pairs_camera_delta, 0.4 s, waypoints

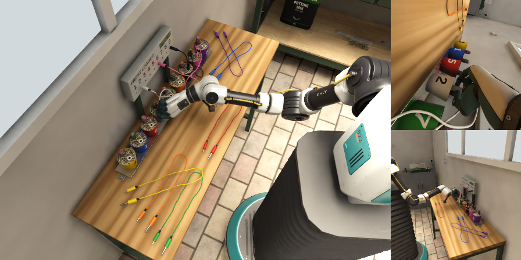R -143 -89 1194, -81 -11 58, -44 77 -46, 1, tips 13 36 105, 19 58 109, 7 45 62, -10 43 55, -22 41 51. Base. Camera 1064, -1 -51 -86

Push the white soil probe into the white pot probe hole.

position x=+1 y=+1 z=+1 rotation rx=+0.1 ry=-0.2 rz=+0.1 grip=+12 thumb thumb_x=+3 thumb_y=-10 thumb_z=+1 index index_x=-2 index_y=+8 index_z=-1 middle middle_x=+0 middle_y=-2 middle_z=+7 ring ring_x=+0 ring_y=-4 ring_z=+4 little little_x=+1 little_y=-3 little_z=+3 | base forward=+0 left=+0 turn_left=+0.0
